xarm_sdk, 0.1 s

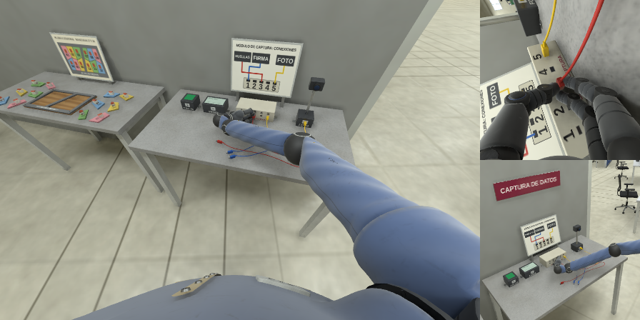R 1093 -28 51, 63 -71 -32, 4 44 -90, 0, tips 0 -11 176, 15 14 178, -15 3 176. Base. Camera 134 2 740, 64 3 -77, 5 -100 0
arm.set_servo_cartesian([1093.0, -28.1, 50.6, -109.4, 17.8, -144.2])
arm.set_gripper_position(0)
arm.move_thumb(0.0, -11.3, 176.2)
arm.move_index(15.2, 14.0, 177.7)
arm.move_middle(-15.2, 3.1, 176.0)
base.move(0.0, 0.0, 0.0)

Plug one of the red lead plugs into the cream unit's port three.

arm.set_servo_cartesian([1090.6, -29.1, 50.3, -109.4, 17.9, -144.2])
arm.move_thumb(0.0, -3.5, 173.1)
arm.move_index(15.2, 4.6, 174.7)
arm.move_middle(-15.2, 0.5, 175.2)
base.move(0.1, 0.0, 0.0)
